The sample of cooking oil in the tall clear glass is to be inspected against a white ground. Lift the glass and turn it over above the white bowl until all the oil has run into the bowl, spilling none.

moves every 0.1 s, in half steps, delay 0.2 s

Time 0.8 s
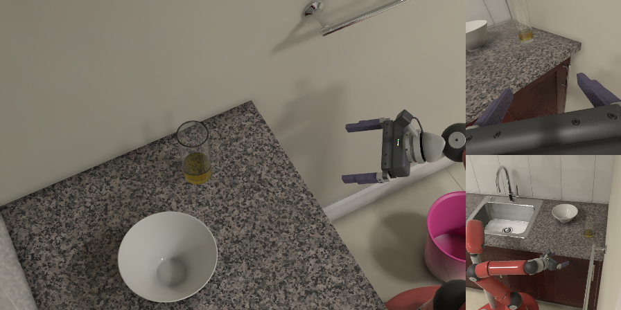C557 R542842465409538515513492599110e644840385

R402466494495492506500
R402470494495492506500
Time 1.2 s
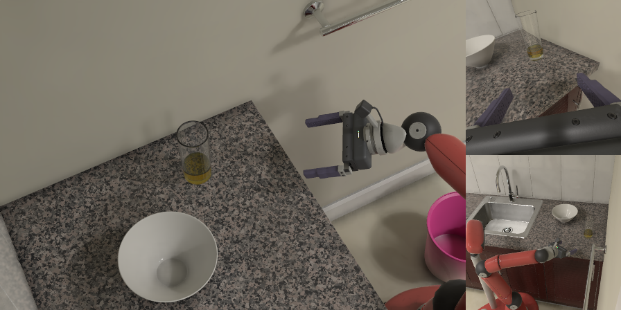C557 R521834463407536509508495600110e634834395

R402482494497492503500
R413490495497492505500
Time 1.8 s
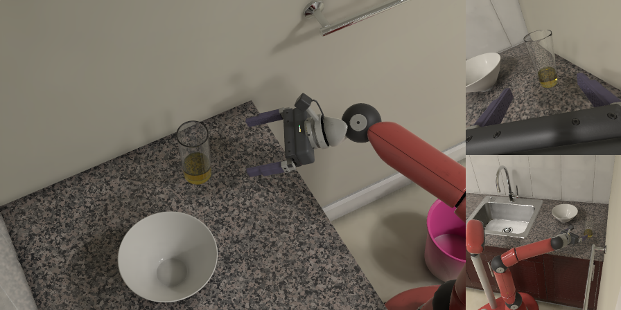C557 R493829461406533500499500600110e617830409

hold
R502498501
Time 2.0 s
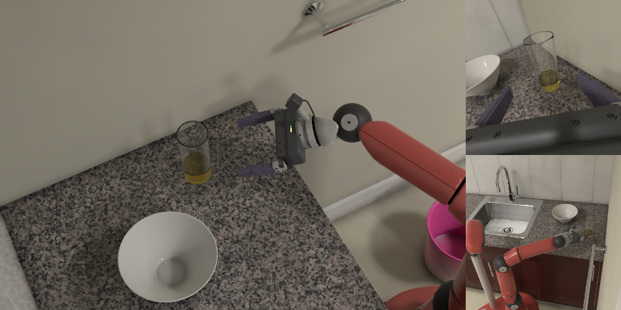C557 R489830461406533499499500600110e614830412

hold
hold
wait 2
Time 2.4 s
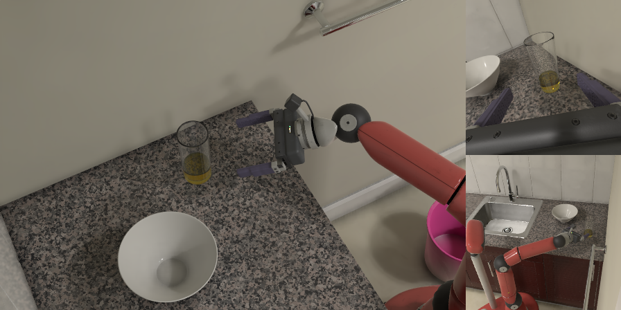C557 R489830461406533499499500600110e614830412

hold
R505498503
hold
R502498501
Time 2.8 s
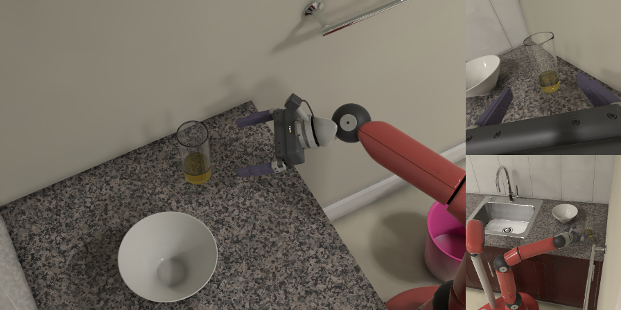C557 R489830461406533499499500600110e614830412

hold
R498500501
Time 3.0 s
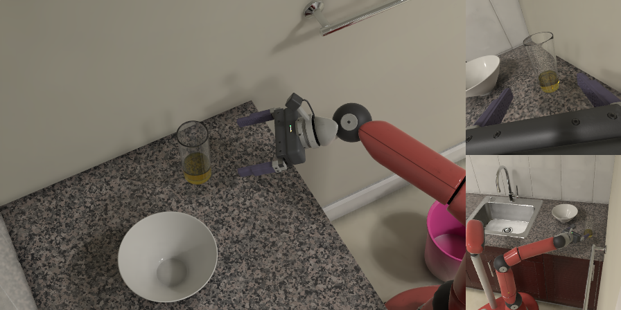C557 R490829461406533499499500600110e614830412

R490502501
R475508501
R457516503
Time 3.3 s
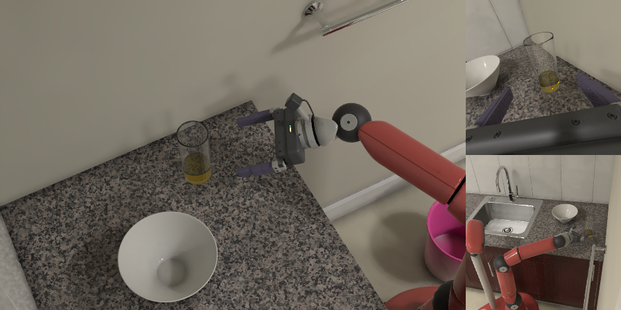C557 R489830461406533499499500600110e614830412

R440520504
R432524504501498502500
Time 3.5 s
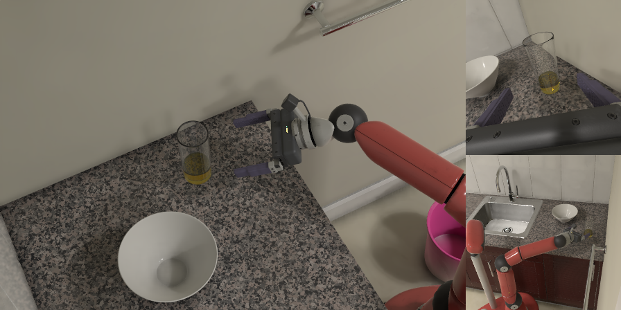C557 R488830461406533499499500600110e612830413

R430524505
R436522503
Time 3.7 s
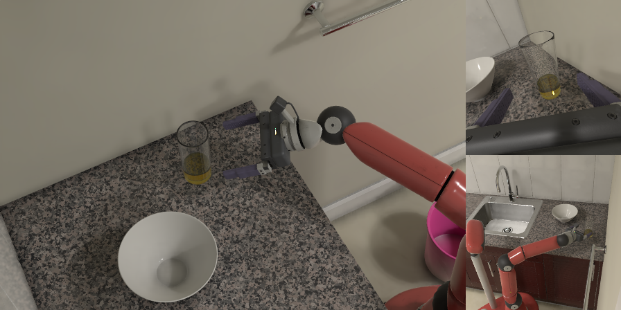C557 R480833462406533499499500600110e608830416

R442518501500500500489
R454514499
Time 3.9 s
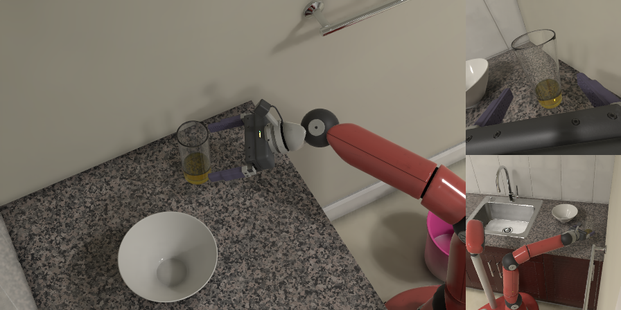C557 R473836462405533498498500600110e602830419

R465512500499500502477
R479506500
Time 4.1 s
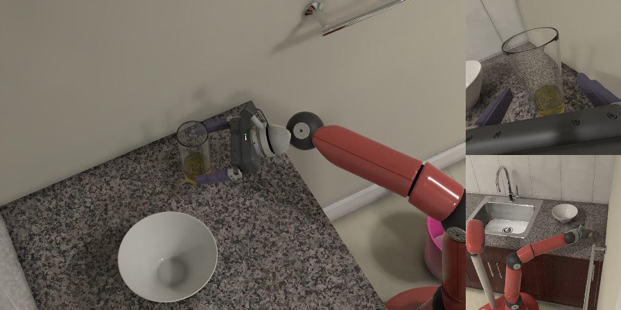C557 R466838462406533498498500600109e597831422

R488502502
hold
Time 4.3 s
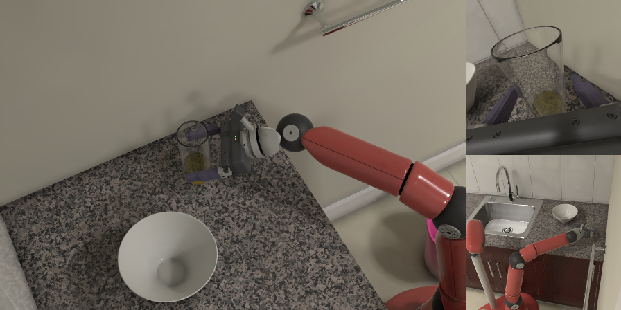C557 R463839462406533498498500600092e594832424

hold
R502498499500500500460
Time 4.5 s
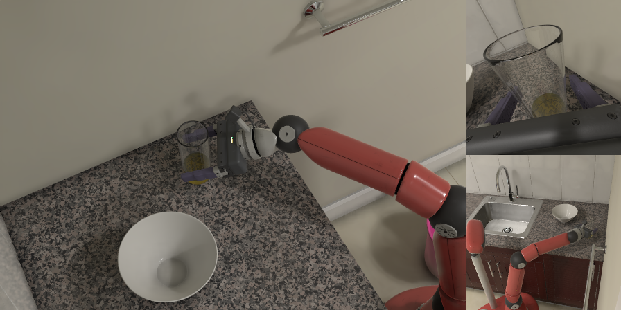C557 R460840462405532498498500600086e593832424

R502498501500502500460
R502498501500500500460
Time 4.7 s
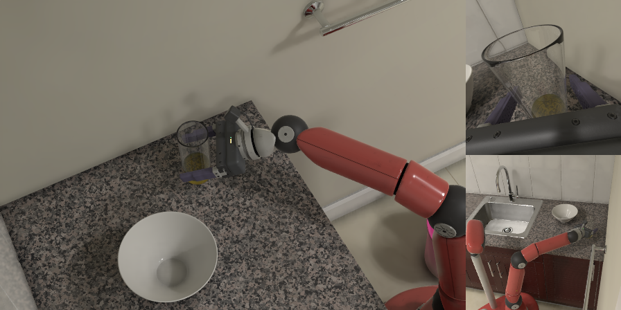C557 R460840462405532498498500600086e593832424

R502498501500500500460
R502498501500500500490
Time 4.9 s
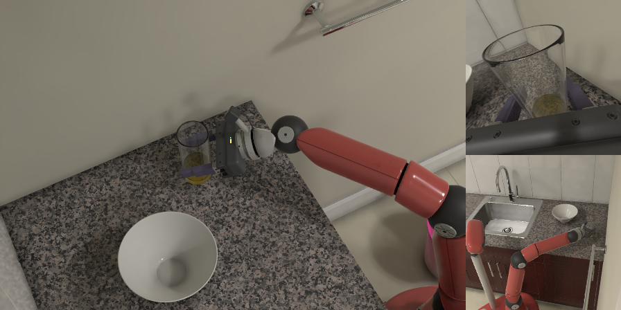C557 R460840462405532498498500600062e593832424

R502498501500500500490
R502498501500500500490
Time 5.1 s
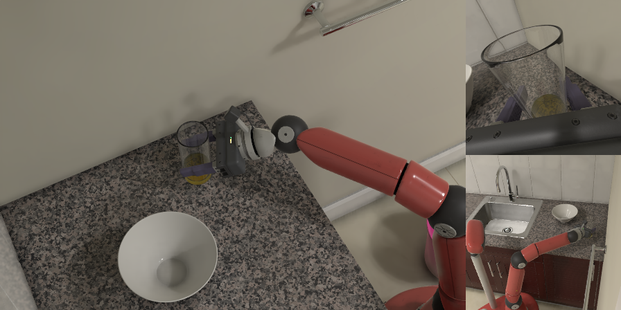C557 R460840462405532498498500600062e593832424

hold
hold
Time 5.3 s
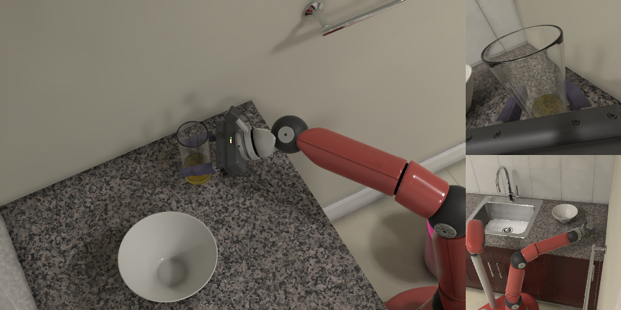C557 R460840462405532498498500600062e593832424

hold
hold
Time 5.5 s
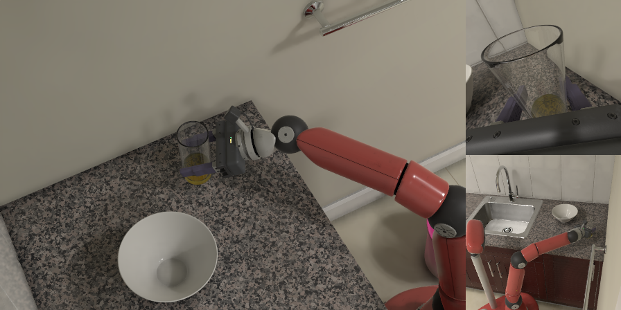C557 R460840462405532498498500600062e593832424

hold
R502488501
R502474499502500499500
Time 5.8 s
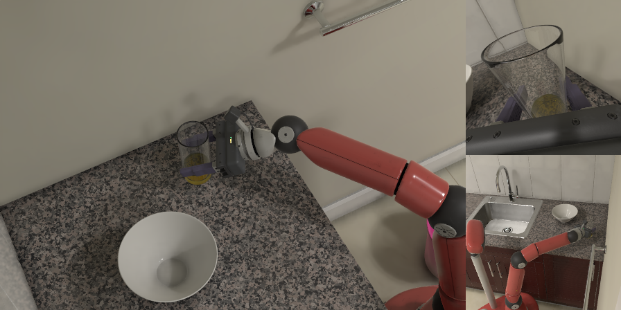C557 R460840462405532498498500600062e593832424

R500452485506498498500
R497438470512498498500
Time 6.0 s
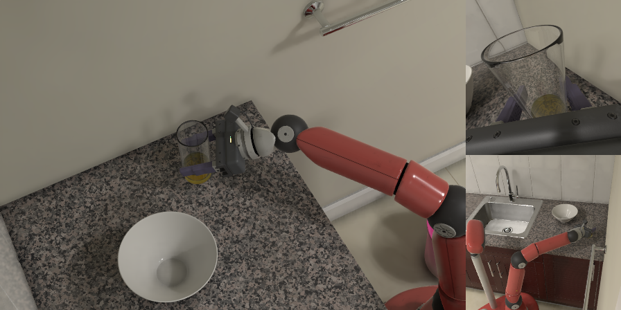C557 R460840462405532498498500600062e593832424

R490444447520496498500
R485458429527494498500
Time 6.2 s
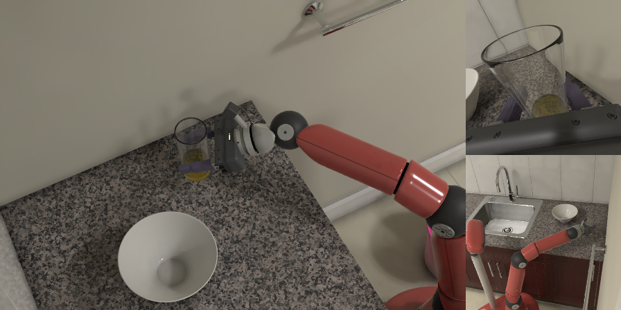C557 R459834460406533498497497600062e592833424

R482468420530492497500
R483470424532492496500
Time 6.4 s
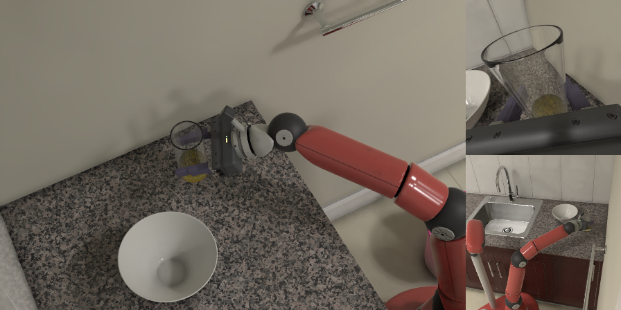C557 R458828454406534500496489599062e591833423

R486470433534492496500
R486470440534494496500
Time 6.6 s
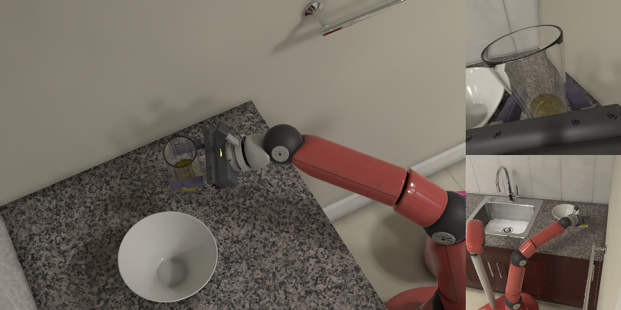C557 R456825445407536501493477597062e590833421

R489472449533496498500
R492474459533496498500
